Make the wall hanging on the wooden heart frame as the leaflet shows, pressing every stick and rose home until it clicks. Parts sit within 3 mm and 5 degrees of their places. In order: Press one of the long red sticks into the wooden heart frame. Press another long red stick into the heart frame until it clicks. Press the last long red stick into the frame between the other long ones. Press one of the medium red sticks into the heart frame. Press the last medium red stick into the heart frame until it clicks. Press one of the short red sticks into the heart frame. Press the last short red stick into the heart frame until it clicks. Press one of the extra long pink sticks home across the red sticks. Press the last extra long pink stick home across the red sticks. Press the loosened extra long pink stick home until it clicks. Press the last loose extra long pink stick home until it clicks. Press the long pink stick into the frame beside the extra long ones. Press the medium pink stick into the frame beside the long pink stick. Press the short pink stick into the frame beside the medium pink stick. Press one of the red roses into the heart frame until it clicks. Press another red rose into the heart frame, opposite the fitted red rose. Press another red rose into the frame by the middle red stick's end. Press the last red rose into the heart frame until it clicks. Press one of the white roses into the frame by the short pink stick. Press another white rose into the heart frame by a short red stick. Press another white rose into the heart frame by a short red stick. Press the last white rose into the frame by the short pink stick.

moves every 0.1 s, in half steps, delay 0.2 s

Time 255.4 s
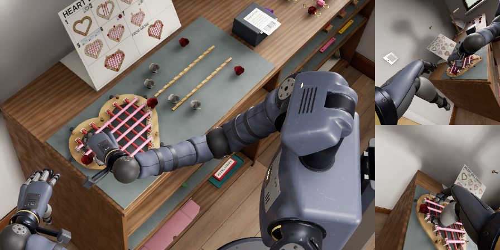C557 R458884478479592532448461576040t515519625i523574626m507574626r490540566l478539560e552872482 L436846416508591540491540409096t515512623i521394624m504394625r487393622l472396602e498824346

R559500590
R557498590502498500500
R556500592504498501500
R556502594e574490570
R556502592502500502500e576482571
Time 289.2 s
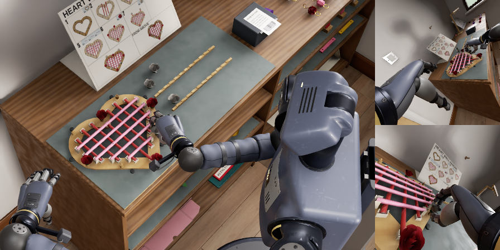C557 R502895502477585547463447577031t515524624i524570625m506570625r490540560l479539555e598882485 L436847417508591540491540409096t515512623i521394624m504394625r487393622l472396602e498824346

R509490483481500489500r500500502
R504502490491500494500r500500502
R500510498l500500502
R500516500
R500522500
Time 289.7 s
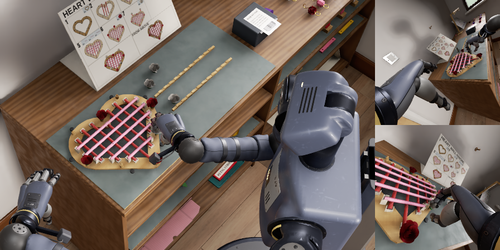C557 R504893498484592535460462583031t515524624i524570625m506571625r490540565l478539558e596883483 L436847417508591540491540409096t515512623i521394624m504394625r487393622l472396602e498824346

R500526500
R500528500m500498502
R500530502m500497502
R500530502m500496502
hold
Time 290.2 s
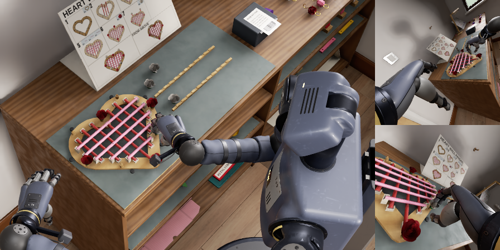C557 R504894498482591536461460582033t515524624i524571625m506573624r490541566l478539559e597883483 L437846416508591540491540409096t515512623i521394624m504394625r487393622l472396602e498824346

Ri500498500m500495503
hold
hold
R500514502t500495501i500503500m501499503
R499500504i500504500m501500503
R498484510t500496500
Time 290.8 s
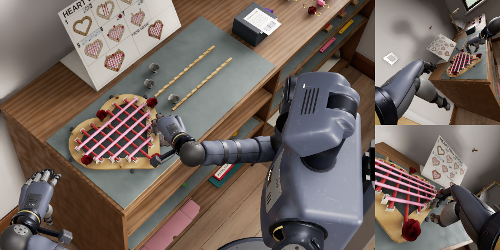C557 R504893498482591537460459582033t515523624i524571626m506573626r490541566l478539559e597883482 L437846416508591540491541409096t515512623i521394624m504394625r487393622l472396602e498824346

R497472522m500502501
R498470550500496500500m500502499
R500480579502492502500m499502498e517484561
R499490597504490503500e529478575
R498496605504490503500e533474574
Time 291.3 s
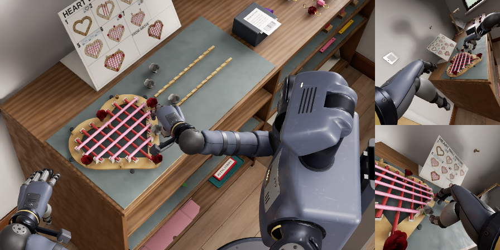C557 R504888508482592535457461581040t515519624i524574626m507574626r490541566l478539559e597881489 L436847416508591540491540409096t515512623i521394624m504394625r487393622l472396602e498824346

R500500605504490503500e536470568
R500500605505490505500e536466566
R498500605505490505500
R498500605506490503500
R498500605506490503500
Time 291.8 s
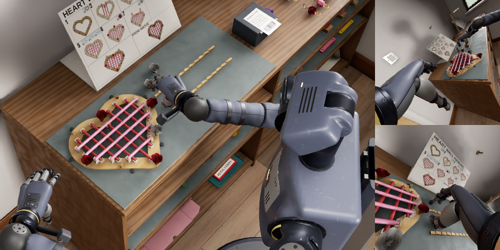C557 R503888536476590537451456576040t515519624i524574626m506574625r490541566l478539559e606873508 L436847417508591540491540409096t515512623i521394624m504394625r487393622l472396602e498824346

R498500603506490503500e524458554
R495508596504490503500
R492518586504492503500
R493522560
R495518532
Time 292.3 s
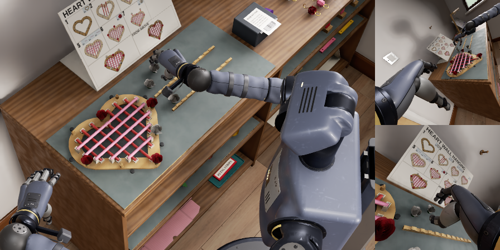C557 R502889563471588538445453569040t515519624i524574626m506574626r490541566l478539559e610864520 L436846417508591540491540409096t515512623i521394624m504394625r487393622l472396602e498824346

R498510512
R499504504
hold
hold
hold
R497512504
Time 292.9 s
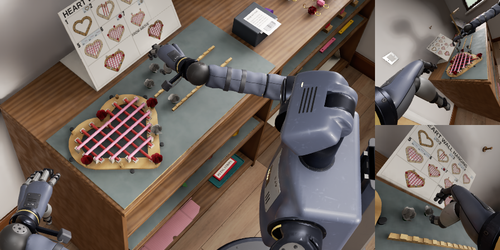C557 R501892567471588538445452569040t515519624i524574626m506574626r490541566l478539559e609863521 L436847417508591540491540409096t515512623i521394624m504394625r487393622l472396602e498824346

R495524507
R492530511
R490528511
R493526509
R493520507
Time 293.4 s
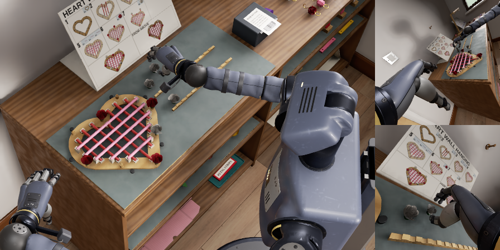C557 R499897569471588538445452569040t515519624i524574626m506574625r490541566l478539559e607865519 L436847417508591540491540409096t515512623i521394624m504394625r487393622l472396602e498824346

R495512505
hold
hold
Rt500498501
Rt500502501i500495500m500495500
Rt500503501i500494500
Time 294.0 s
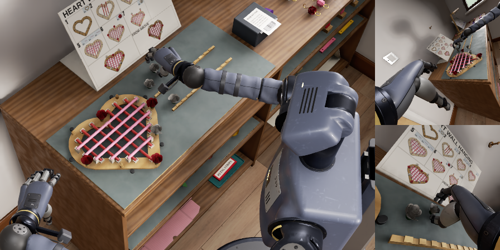C557 R498900570471588538445452569038t515521624i524574626m506574625r490541566l478539559e605866519 L436847417508591540491540409096t515512623i521394624m504394625r487393622l472396602e498824346

R500510502t500504500i500494500m500495500
Rt500504500i500494500m500495500e501498504
R502504502t500503500i500494500m500495500
R502490502t500498501i500499500m500495500
R498476500t500499500i499497499m500499499
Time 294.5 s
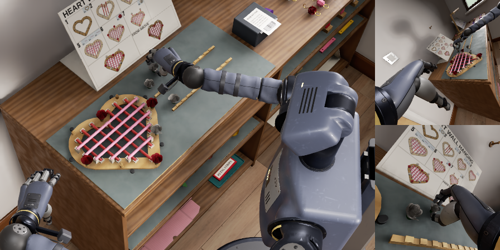C557 R498900571471588538445452569025t515527624i524567626m506567626r490541566l478539559e605865519 L436847417508591540491540409096t515512623i521394624m504394625r487393622l472396602e498824346

R490458488t501506499i499496499m500499499l501500500
R480448475502502502500t501512497i499494499m500498499r500500497l501500498
R459460453504504503500t501515496i499493498m500494498
R441478436504506503500t501513497l501500497
R430492428506506503500i499491498m500493498r500500497e430532458
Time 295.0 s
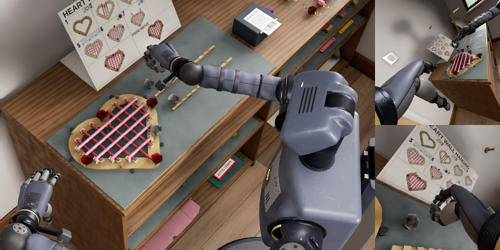C557 R493891565470587540447451569023t515527624i524566626m506565625r490541563l479539558e601866519 L436846417508591540491540409096t515512623i521394624m504394625r487393622l472396602e498824346

R431498426505506505500l501500498e428530454
R433500427505506505500r500500497l500500498e429528448
R436500429505506505500t501513497r500500497l500500498e431522449
R441500436
R450502445502502502500i499493498r499501497l500501498
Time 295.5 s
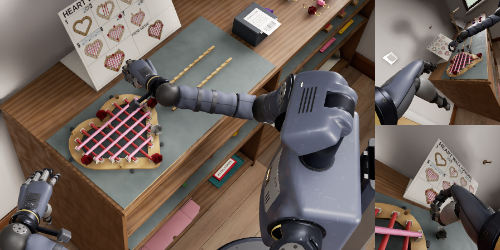C557 R475889547470584545453445569023t515527624i524565626m506564625r491540560l479539554e582874507 L436847417508591540491540409096t515512623i521394624m504394625r487393622l472396602e498824346

R471508467
R492514489
R502512500t502513497r500501499l500501499
R502506502
hold
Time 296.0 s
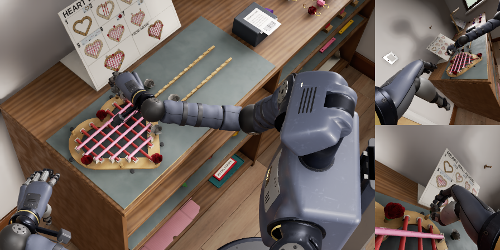C557 R468891539470583546454444569023t515527624i524565626m506564625r490541557l479540552e575875501 L436847417508591540491540409096t515512623i521394624m504394625r487393622l472396602e498824346

Rm500495498r500501499l500501499
hold
hold
R498504500
R496508499
R498512500
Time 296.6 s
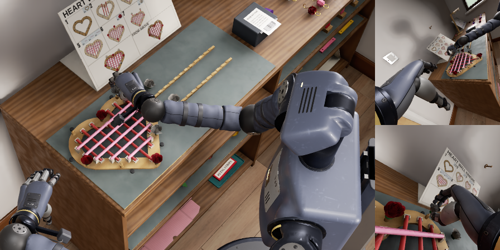C557 R468892539469583546454445569023t515527624i524565626m506564625r490542556l478542551e575875501 L436847417508591540491540409096t515512623i521394624m504394625r487393622l472396602e498824346

R500514500
R500514498
R500510500
hold
R500504500
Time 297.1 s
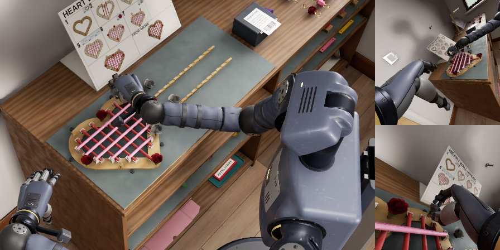C557 R468895539469583546454445569023t515527624i524565626m506564625r490543556l478542551e575876500 L436847417508591540491540409096t515512623i521394624m504394625r487393622l472396602e498824346

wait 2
Rt501507499i499496499m500497499
Rt500499500i500499500m500499500
R500502500t500498500i500501500m500501500
Rt500497500i500503500m500503500
Rt500497500i500504500m500504500
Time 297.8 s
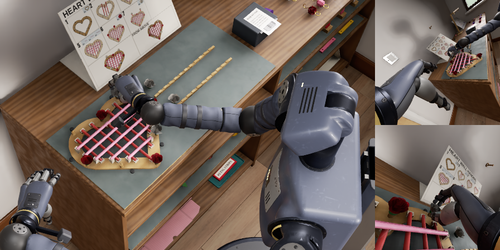C557 R468895539469583546454444569025t515526625i524566626m506565625r490543556l478542551e575876500 L436847417508591540491540409096t515512623i521394624m504394625r487393622l472396602e498824346

Rt500497500m500504500
Rt500499500i500504500r500499502l500499501
Ri500502500r500499504l500498504
Ri500500499l501497504
R500498500t500501500r500499506l501499505
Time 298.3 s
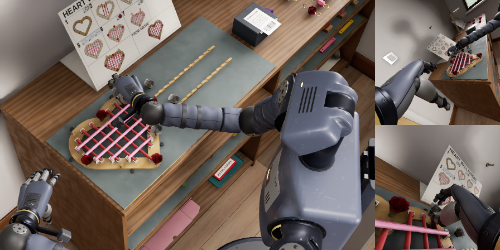C557 R468896539469583546454445569033t515522625i524571626m506570625r490542558l478541552e575876500 L436847417508591540491540409096t515512623i521394624m504394625r487393622l472396602e498824346

R503494496497500495500
R508486489487500490500r500499505l500500503
R511482483480500487500r500500502
R511482481478500486500r500500502l500500502
R509490483482500487500
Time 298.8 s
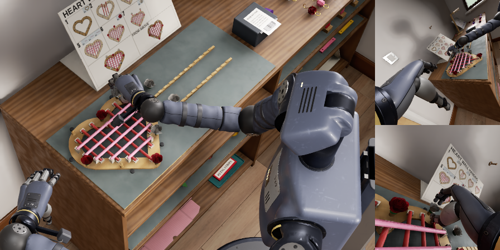C557 R469894538473587541452451573032t515523625i524570625m506570625r490540564l478539558e575876500 L436847417508591540491540409096t515512623i521394624m504394625r487393622l472396602e498824346

R506500491
R503510496
R502516500
R502520500
R502526500
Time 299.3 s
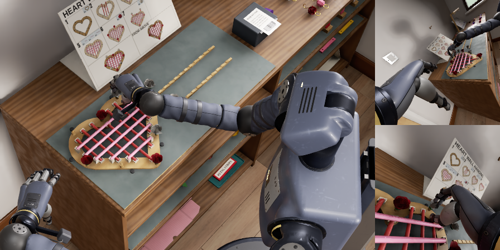C557 R471893534479592532449461577032t515523625i524570625m506571625r490540566l478539559e573875500 L436846417508591540491540409096t515512623i521394624m504394625r487393622l472396602e498824346

R500528500
R500530500
Ri499499500
Rm501497501
hold
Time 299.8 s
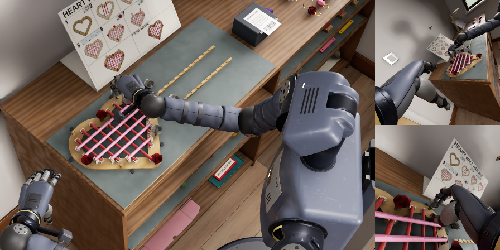C557 R471894534478591534450460576034t515523625i524571625m506573624r490540566l478539559e574876499 L437846416508591540491541409096t515512623i521394624m504394625r487393622l472396602e498824346

Rm501496502
Ri499498500m501495502
R498520500t500496500i499502500m501500502
R498506500i500503500
R504496503494502497500i500504500m500501501e499496508
R511486508498506500500i500502500
R526482516502514500500m500501500
R545486523506526503500m500501499
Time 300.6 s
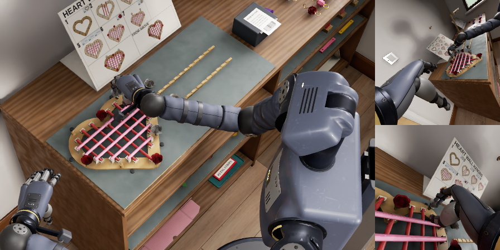C557 R472893535480592533450461578039t515520625i523575625m507573626r490540566l478539559e574875500 L436847417508591540491540409096t515512623i521394624m504394625r487393622l472396602e498824346

R554494529508534503500
R558498531510538504500
R560500532510538502500
R566498533508536501500
R556500529506528501500e518504501
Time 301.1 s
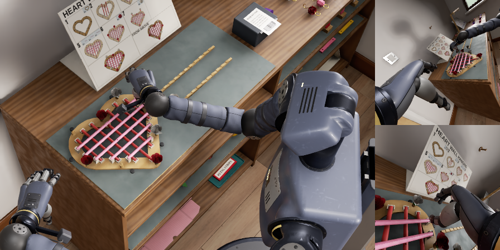C557 R483890541486590542470456585040t515519625i523575625m507574625r490540566l478539559e576877498 L436846417508591540491540409096t515512623i521394624m504394625r487393622l472396602e498824346

R531508523
R511512518502504500500
R502510511
hold
hold
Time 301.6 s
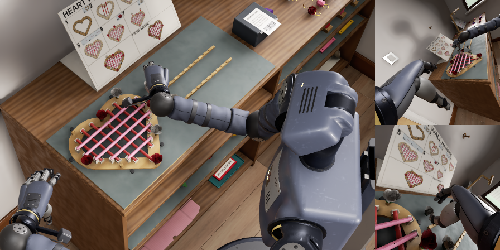C557 R495892549494588548488452587040t515519625i523575625m507574625r490540566l478539559e580878497 L436847417508591540491540409096t515512623i521394624m504394625r487393622l472396602e498824346

hold
hold
R499512506
R500522512
R499528516
R499530516
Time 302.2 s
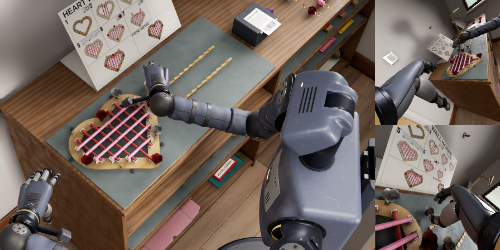C557 R494894549494588548488452587040t515519625i523575625m507574625r490540566l478539559e581878497 L436847417508591540491540409096t515512623i521394624m504394625r487393622l472396602e498824346

R500526514
R498520510
R499512506
hold
hold
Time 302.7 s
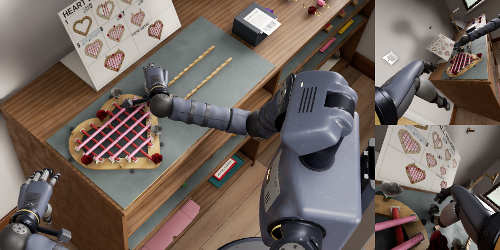C557 R494899553493588548488452587038t515521624i523575625m507574625r490540566l478539559e581878498 L436846417508591540491540409096t515512623i521394624m504394625r487393622l472396602e498824346

Rt500497500
Rt500502500i501496500m500496500
Rt500503500i501495500m500495500
R500508502i500495500m500495500
R500508502t500502501i500495500m500495500
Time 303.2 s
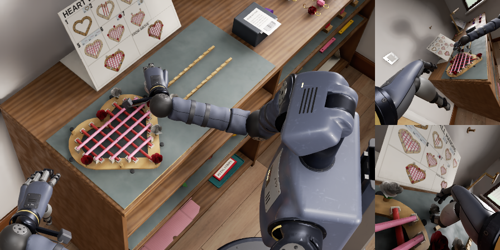C557 R494900553493588547488452587035t515523624i524573625m507572625r490540566l478539559e581878498 L436847417508591540491540409096t515512623i521394624m504394625r487393622l472396602e498824346

R500504502t500502501i500495500m500495500
R502490500t500502501i500495500m500495500
R500474500t501500500i500499500m500499500
R493452495500498500500t501507498i499498499m500498499r500500499l501500499
R484440485500496500500t501512497i499497499m499497498r500500497l501500497e484492512
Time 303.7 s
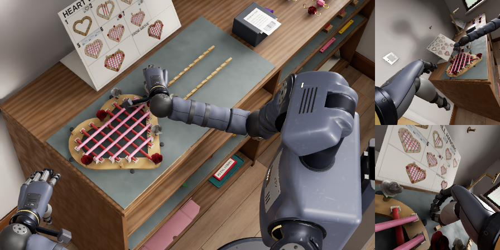C557 R494899553494588548488452587025t515526625i524566626m507566626r490540566l478539559e581878498 L436847417508591540491540409096t515512623i521394624m504394625r487393622l472396602e498824346

R467448468502484500500t501513496i499495498m499495497
R449464453504472501500t500512497i499493498m500493498r500500497
R436482443502466502500i499492498r500500497l500500498
R433494439502464502500m500493498l500500498
R433500439502464502500i499493499r500500497l501501498
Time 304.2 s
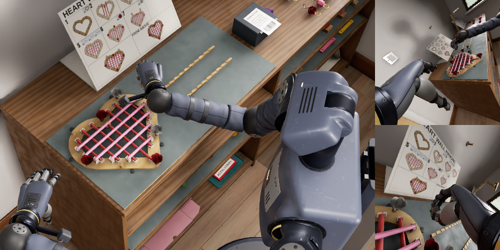C557 R487887547488587548478451584023t515529624i524567625m506566625r490540563l479540556e577876500 L436847417508591540491540409096t515512623i521394624m504394625r487393622l472396602e498824346

R433500439502464502500r500500497l501501498
R433500439504464503500
R433500439503464505500t501512497r500501497l500500498e481492507
R432502441502464502500
R432502441502464502500
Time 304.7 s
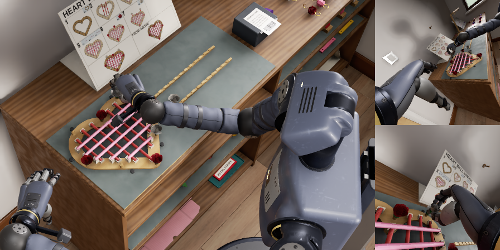C557 R466886529470585542451448570023t515528624i523566626m506565625r491540559l479541553e572875499 L436847417508591540491540409096t515512623i521394624m504394625r487393622l472396602e498824346

R432500441502462502500r499501499l500501499
R432500441502464502500
R434500443501464504500
R438504444501466504500r500502499
R447512453500476502500
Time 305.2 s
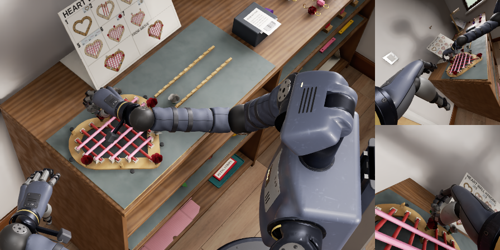C557 R447887513456584532432446549023t515528624i523566626m506565625r490542556l479541551e563872499 L436847417508591540491540409096t515512623i521394624m504394625r487393622l472396602e498824346

R455518463500486500500
R475522478
R493520493
R502514500
hold
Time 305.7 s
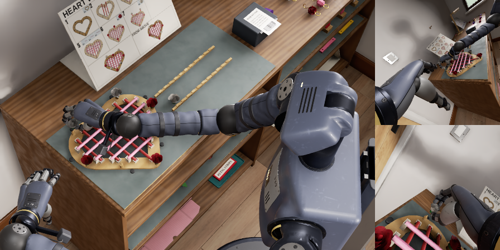C557 R436891503451584525425445537023t515528624i523566626m506565625r490543556l479541551e557871496 L436847417508591540491540409096t515512623i521394624m504394625r487393622l472396602e498824346

R500502500
hold
hold
hold
R500502498
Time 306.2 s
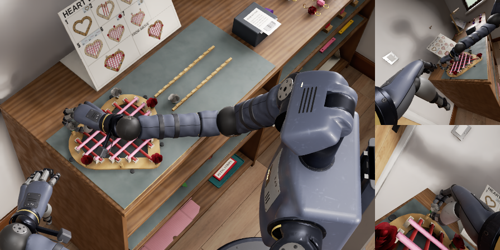C557 R436892503451583525425445537023t515528624i523566626m506565625r490543556l479541551e557871496 L436847417508591540491540409096t515512623i521394624m504394625r487393622l472396602e498824346

R499506496
R499512496
R500514498e501500504
R502512500e503500505
R500510502
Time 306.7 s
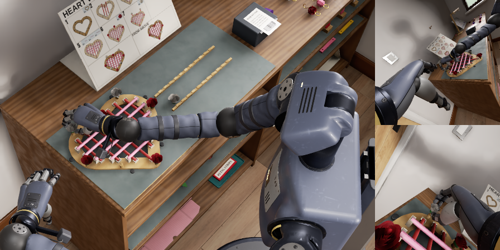C557 R436894502451583525425445537023t515528624i523566626m506566625r490543556l479541551e557871495 L436847417508591540491540409096t515512623i521394624m504394625r487393622l472396602e498824346

hold
R500502500
hold
hold
Rt500509498i500495499m500496499
Rt500503500i500498500m500498500
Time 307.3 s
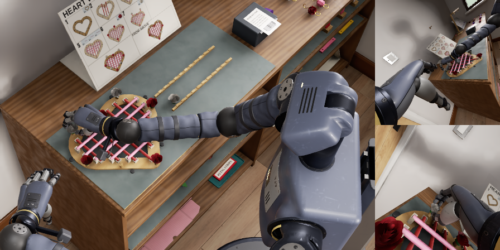C557 R436895502451583525426445537023t515528624i523566626m506566625r490543556l479541551e557871495 L436847417508591540491540409096t515512623i521394624m504394625r487393622l472396602e498824346

Rt500499500i500501500m500501500
Rt500498500i499502500m500502500
Rt500497500i500503500m500503500
Rt500497500i500503500m500503500
hold
